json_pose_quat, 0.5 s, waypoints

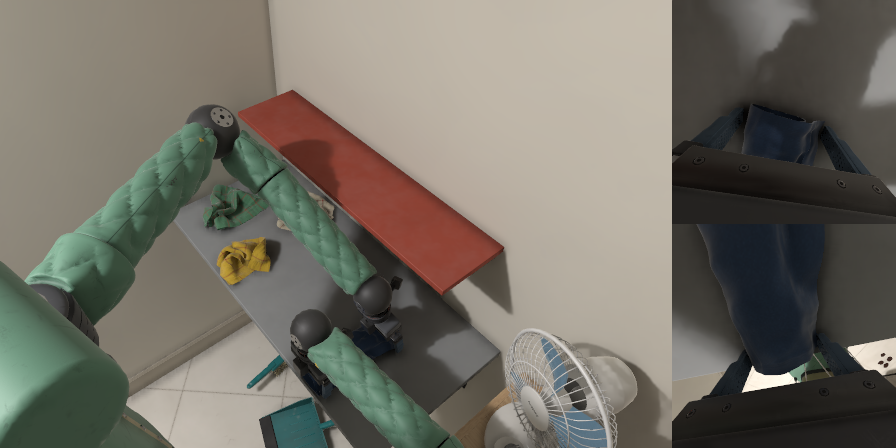R 502 183 15, 0 0 -100, 6 -100 0, 88. L 716 189 16, 24 2 -97, 6 -100 0, 108. Base. Camera 208 -330 1164, 39 57 -72, 82 -57 0
{"right": {"position": [0.502, 0.183, 0.015], "rotation": [0.002, 1.000, 0.031, -0.001], "gripper": 0.088}, "left": {"position": [0.716, 0.189, 0.016], "rotation": [0.004, -0.992, -0.030, -0.120], "gripper": 0.108}, "base": [0.000, 0.000, 0.000]}

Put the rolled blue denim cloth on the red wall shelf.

{"right": {"position": [0.503, 0.183, 0.014], "rotation": [0.001, 1.000, 0.031, 0.000], "gripper": 0.078}, "left": {"position": [0.716, 0.190, 0.015], "rotation": [0.005, -0.992, -0.030, -0.120], "gripper": 0.096}}
